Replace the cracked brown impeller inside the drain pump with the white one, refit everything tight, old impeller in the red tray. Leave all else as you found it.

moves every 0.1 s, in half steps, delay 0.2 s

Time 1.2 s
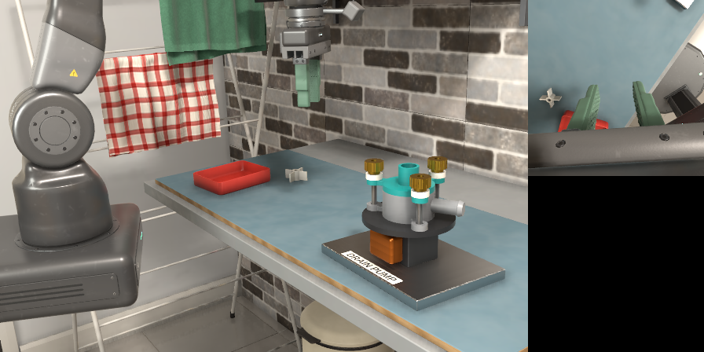C517 R517547505500600500454500411038e440440489

R528500419498538500500
R528500419498538500500
R528498419500538498500
R528498419500538498500
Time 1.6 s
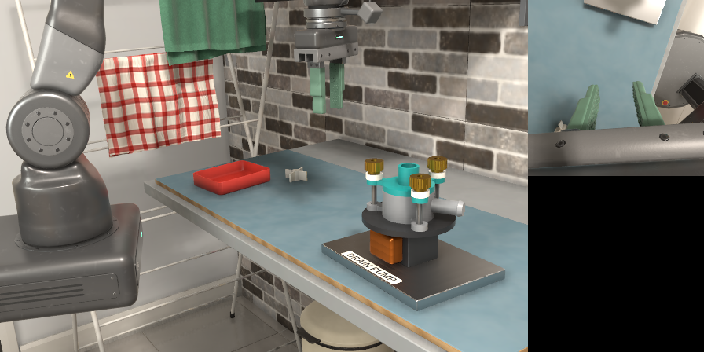C517 R523547488499600500431500428038e444440485

R528500419498538500500
R528500421498538500500
R526500425500536500500
R518500443500528500500
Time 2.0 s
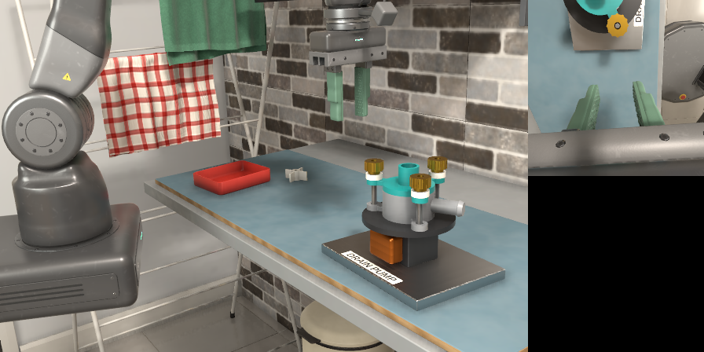C517 R530547470500600500413500450038e449442480

R511502466498516500500
R504502486498506498500
hold
hold
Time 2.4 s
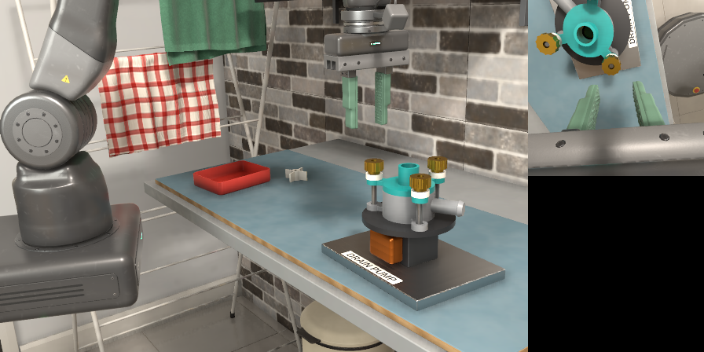C517 R534548460500600500406500466038e454444476

R498498502500500500500
hold
R498502500500502500500
R500510498500514500500
R504520496500524500500
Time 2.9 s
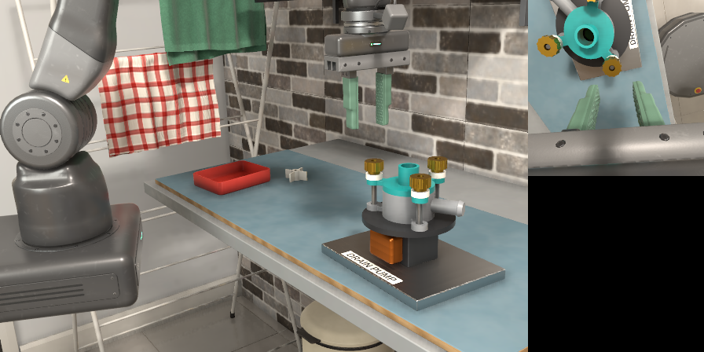C517 R534548460500600500406500467038e455444476

R506524494500530500500
R504526494500532500500
R504526494500534500500
R504524496500530500500
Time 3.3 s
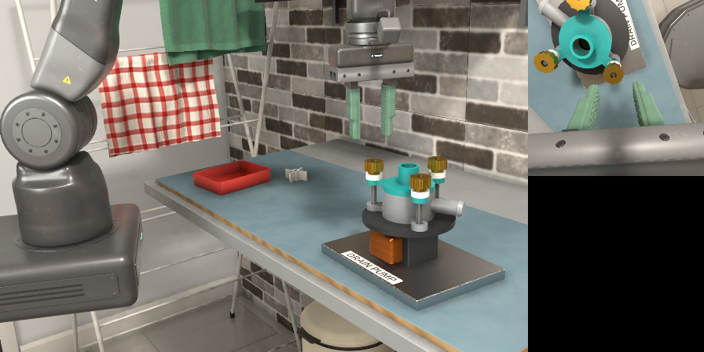C517 R535552459500600500401500484038e457445476

R502518496500518500500
R498512498500508500500
hold
hold
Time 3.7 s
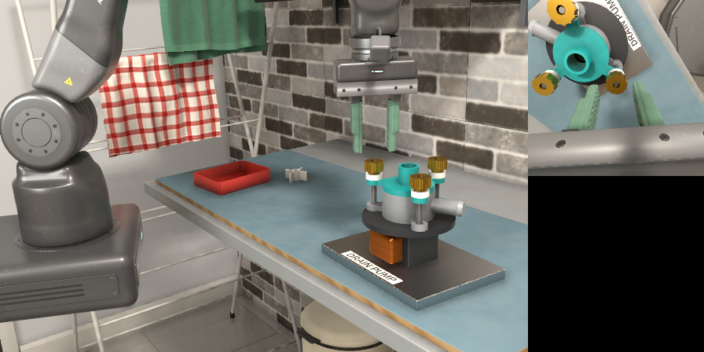C517 R536557458500600500400500502038e461447476

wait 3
R496498502
hold
hold
R498498500
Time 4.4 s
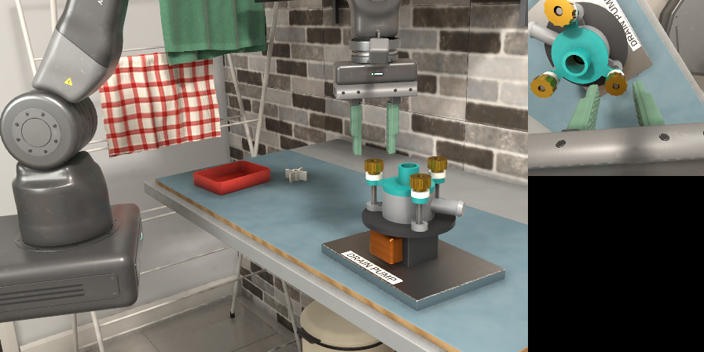C517 R536558458500600500400500502038e461447475

hold
R498500500
R498512500
R498524500
R498530500
R498526500
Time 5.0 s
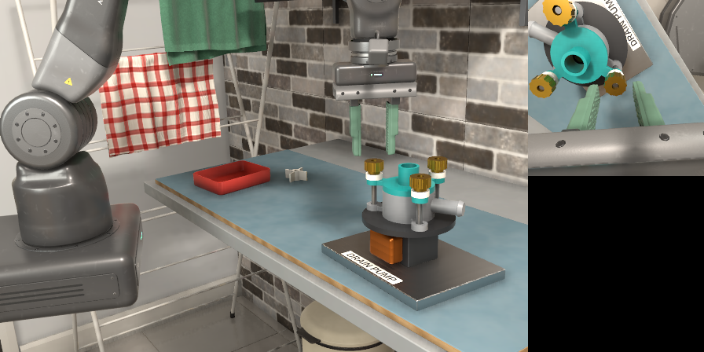C517 R536559458500600500400500502038e462447476

R498514500
R498504500
R498500500500500498463
hold
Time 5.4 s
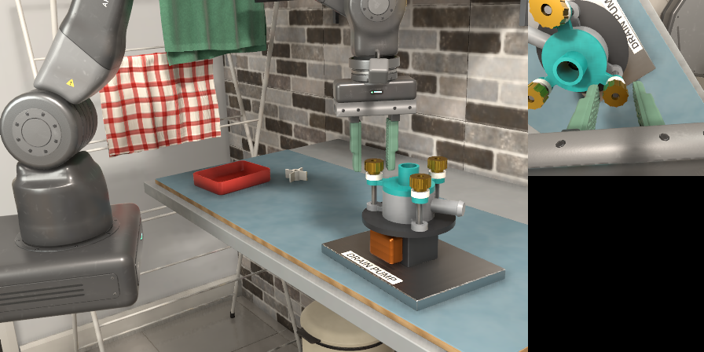C517 R536564458499600500400499502038e465449475

hold
R498498500
hold
hold
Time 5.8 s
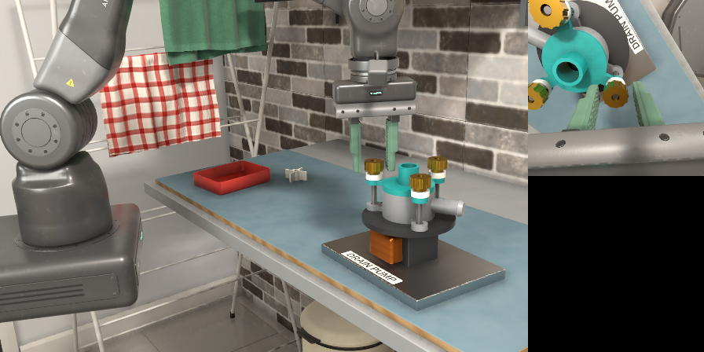C517 R536564458500600500400500502031e464449475

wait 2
R496498500500456500500
R496498500500410500500
R496498500500390500500
R496498500500388500500
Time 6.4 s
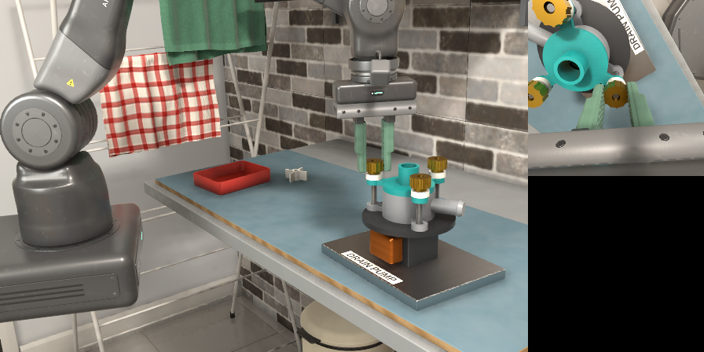C517 R536564458500600500400500491024e464449475

R496498500500386500500
R496498500500386500500
R496498500500388500500
R496498500500388500500
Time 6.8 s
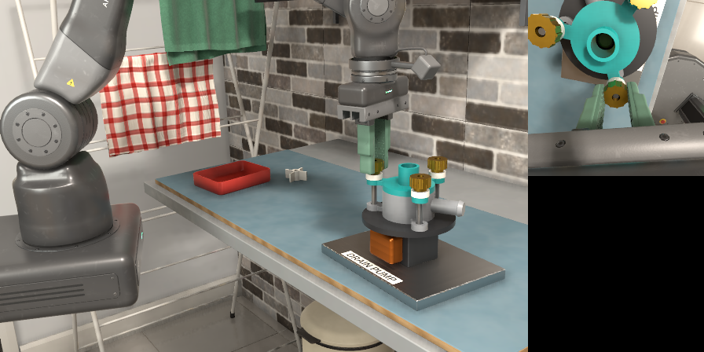C517 R536564458500600500438500421024e464449475

R496498500500388500500
R496498500500388500500
R496498500500388500500
R496498500500386500500
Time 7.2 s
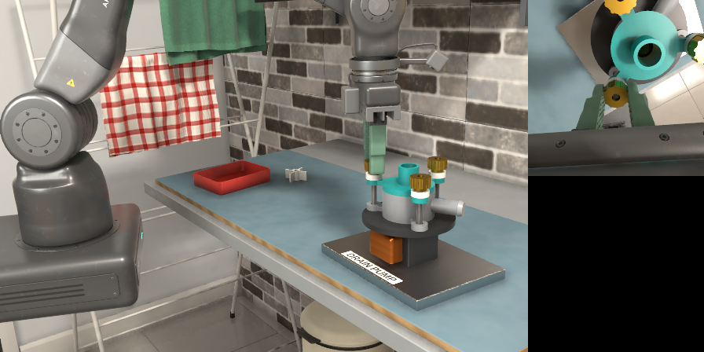C517 R536564458500600500515500401024e465449475

R496498500500386500500
R496498500500388500500
R496498500500388500500
R496498500500388500500
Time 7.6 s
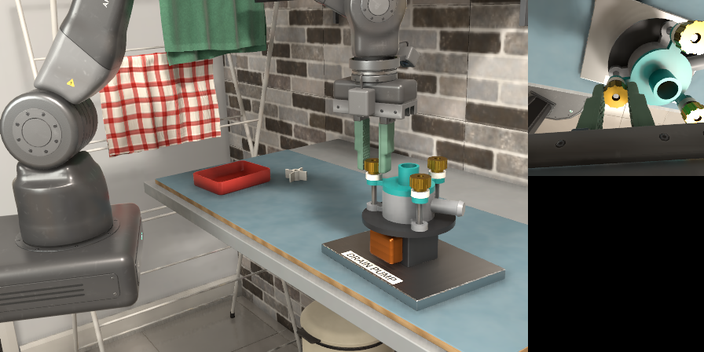C517 R536564458500600500583500444024e465449475

R496498500500388500500
R496498500500388500500
R496498500500386500500
R498498500500386500500
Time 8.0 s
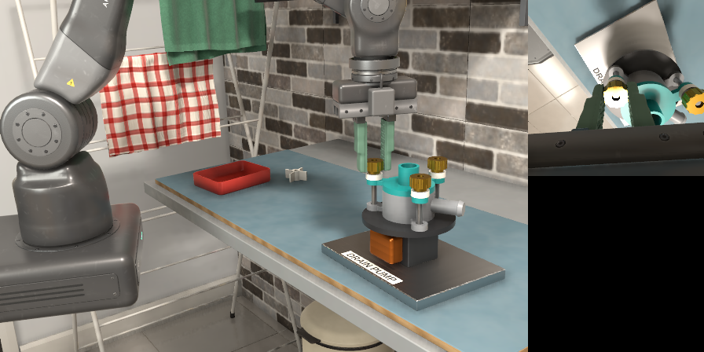C517 R536564458500600500598500521024e465449476

R498498500500388500500
R498498500500396500510
R498498500500434500509
R498498500500474500500
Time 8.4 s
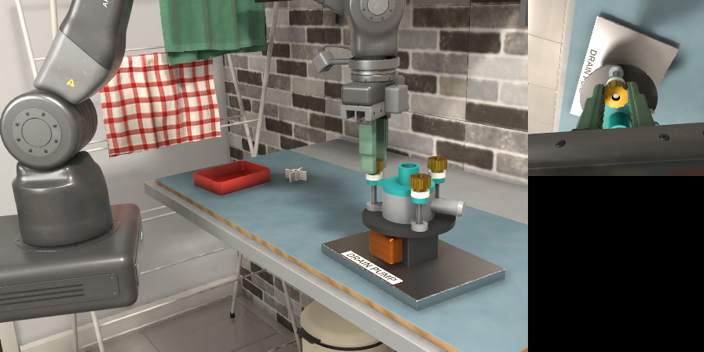C517 R536564458500600500551500586024e464449476

hold
R498498500500508500500
R498498500500548500500
R498498500500590500500
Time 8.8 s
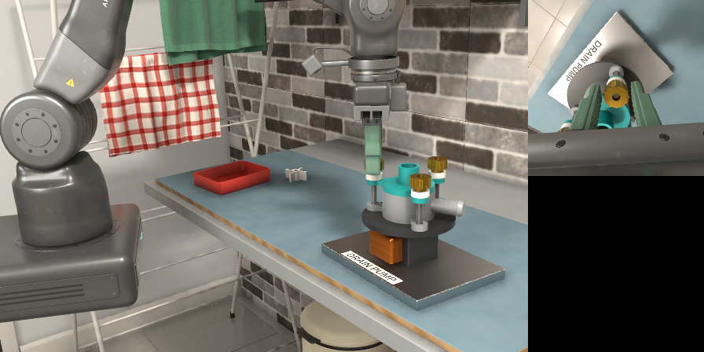C517 R536564458500600500523500597033e464449476

R498498500500610500500
R498500500500612500500
R496500500500614500500
R496498500500614500500
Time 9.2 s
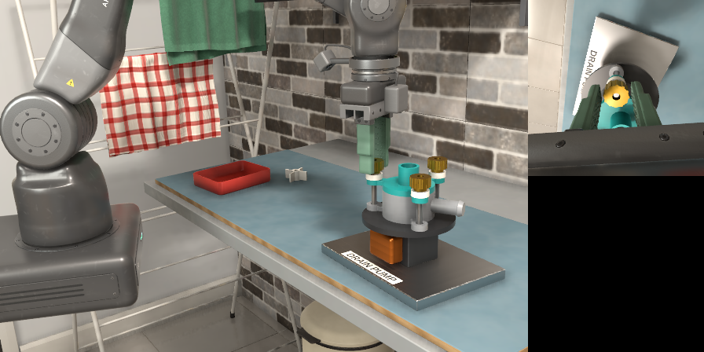C517 R536564458499600500570501572033e465449476

R498498500500614500500
R498498500500614500500
R498498502500614500500
R498498502500612500500
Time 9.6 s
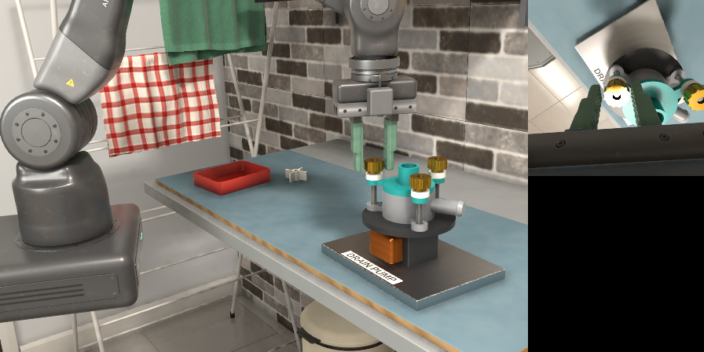C517 R536564458499600500600501496033e465449475

R498498500500612500500
R498498500498614500500
R498498500498614500500
R498500500500614500500
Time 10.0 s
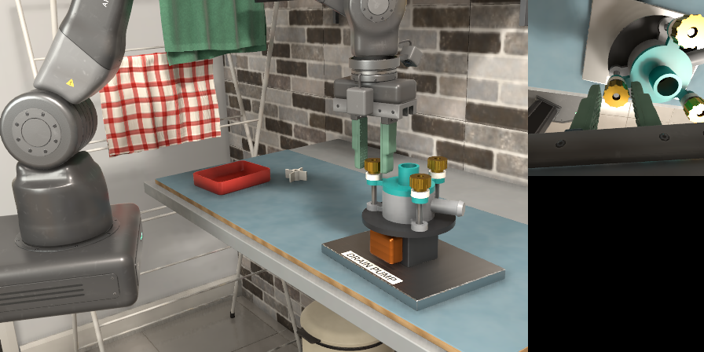C517 R536564458500600501565501424033e465449475

R498500500500614500500
R498498500500614500500
R498498502500614500500
R498498500500614498500
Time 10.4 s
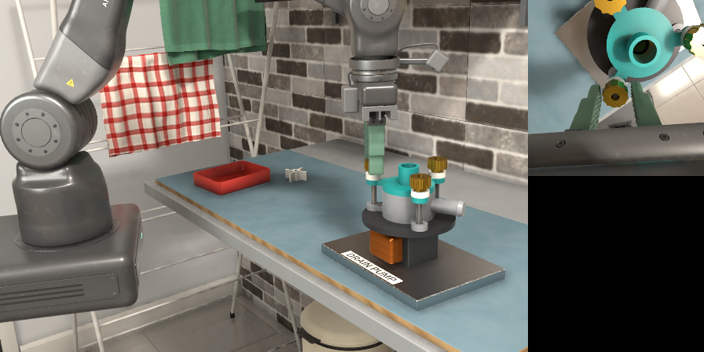C517 R536564458500600500486500401033e465449475

R498498500500612500500
R496498500500612500500
R498500500500614500500
R498498500500614500500
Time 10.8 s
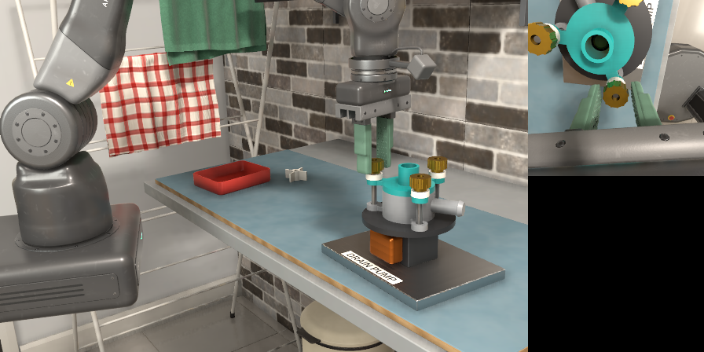C517 R536564458500600500417500444033e464449475

R498498500500614500500
R498498500500614500500
R498498500500614500500
R498498500498614500500
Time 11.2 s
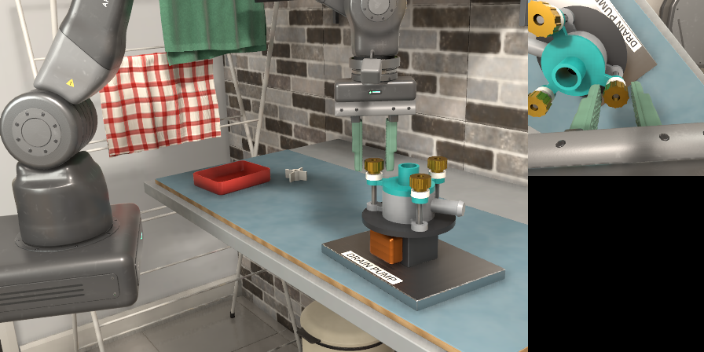C517 R536564458499600500403499524033e465449475

R496498502498614500500
R496500502500606498500
R498500500500566498500
R498498500500524500500
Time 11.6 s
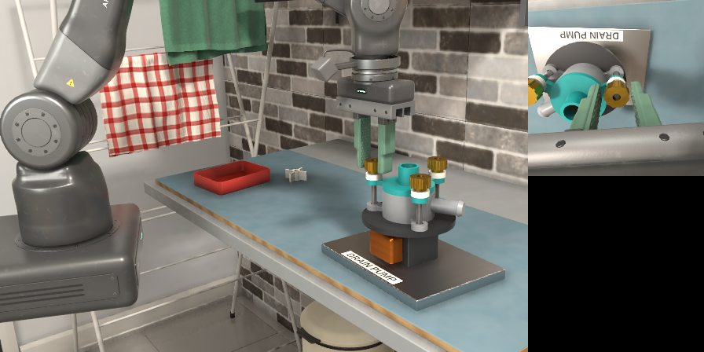C517 R536564458499600500453500588033e465449476

hold
R498498500500500500467
hold
hold
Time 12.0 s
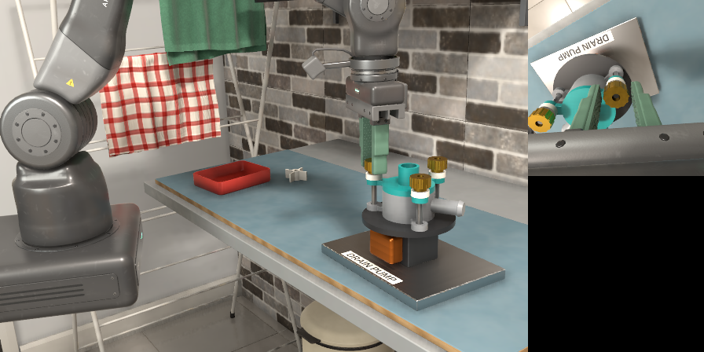C517 R536564458500600500480500598033e464449475

hold
hold
hold
R498498500500454500500
R498498500500406500500
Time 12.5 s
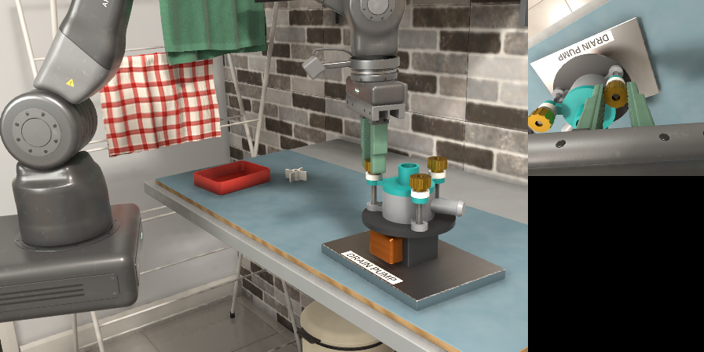C517 R536564458500600500480500598024e464449475

R498498500500388500500
R498498500500388500500
R498498500500386500500
R498498500500386500500
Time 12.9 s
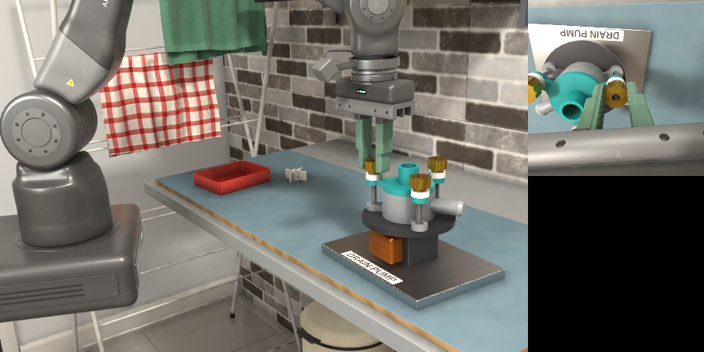C517 R536564458500600500433500574024e464449475

R498498500500386500500
R498498500500386500500
R496498500502386500500
R496498500502386500500
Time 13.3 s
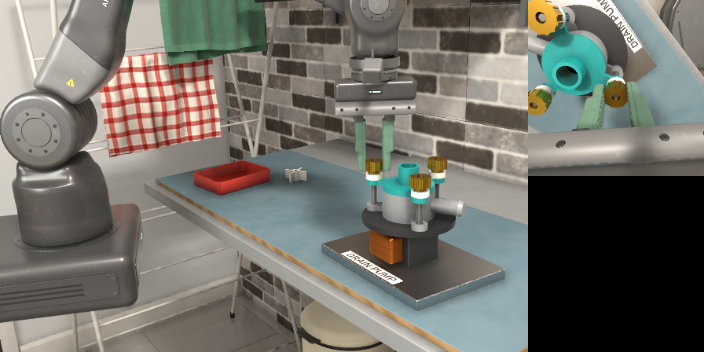C517 R536564458500600500400500500024e464449475

R496498500500386500500
R496498500500386500500
R496498500500386500500
R496498500500386500500
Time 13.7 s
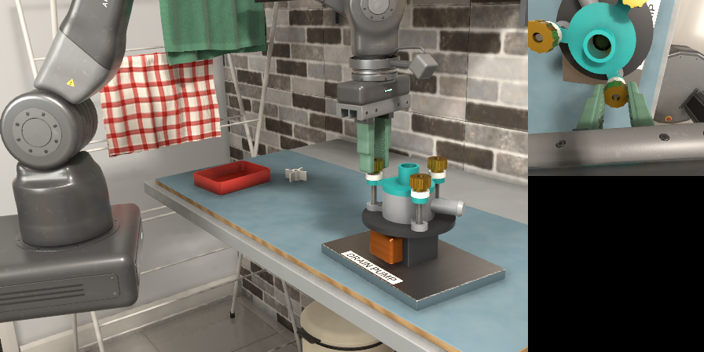C517 R536564458500600500433500426024e464449475

R496498500500388500500
R496498500500388500500
R496498500500386500500
R496498500500386500500
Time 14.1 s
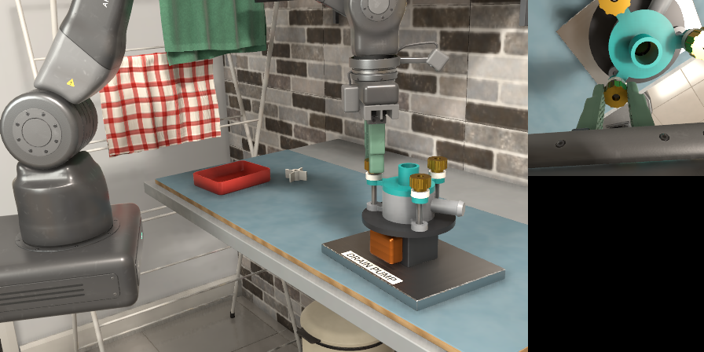C517 R536564458500600500510500400024e464449476

R496498500500386500500
R496498500500386500500
R496498498500386500500
R496498498500386500500
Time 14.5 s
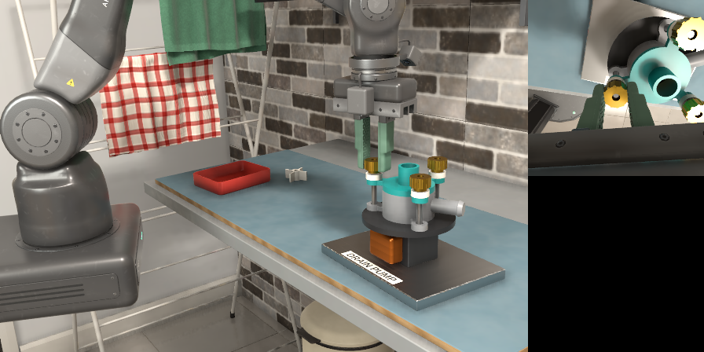C517 R536564458500600500580500440024e464449476

R496498498500386500500
R496498498500386500500
R498498498500386500500
R498498498500388500500
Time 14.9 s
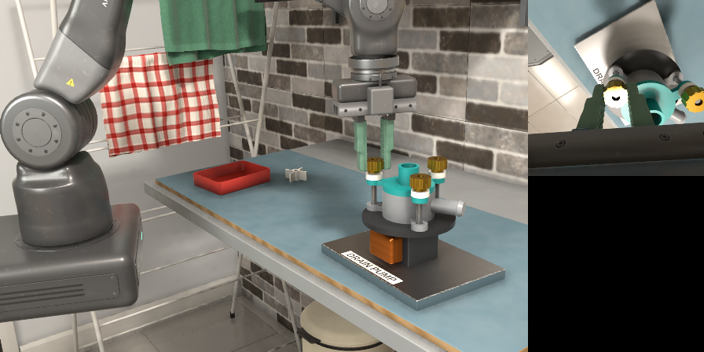C517 R536564458500600500598500520024e464448476

R498498498500388500500
R498498498500394500510
R498498500500432500509
R498498500500474500500
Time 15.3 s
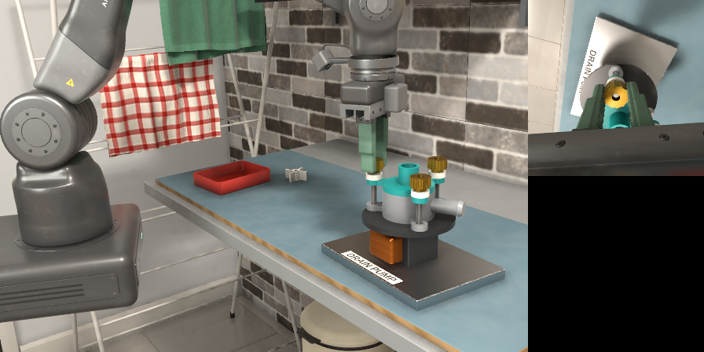C517 R536564458500600500551500586024e464448475

hold
hold
hold
hold
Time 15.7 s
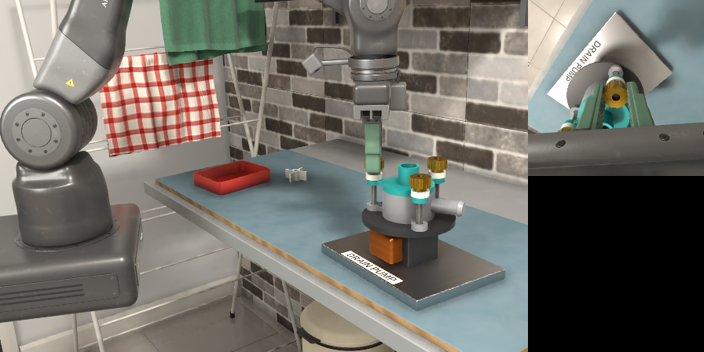C517 R536564458500600500523500597024e464448475

hold
R498500500498508500500
R498500500498546500500
R498498500500588500500
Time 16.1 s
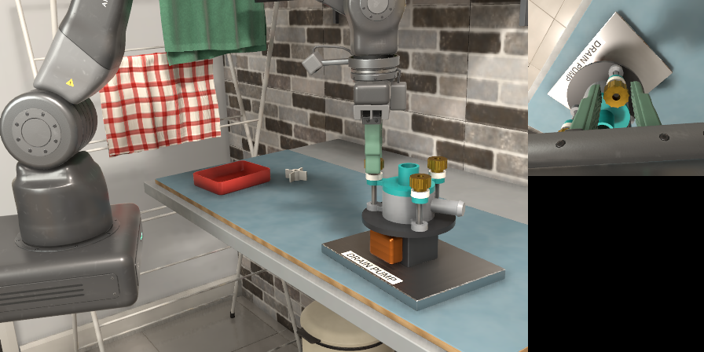C517 R536563458500600500523500597033e464448475

R496498500500610500500
R496498500500614500500
R498498500500614500500
R498498500500614500500
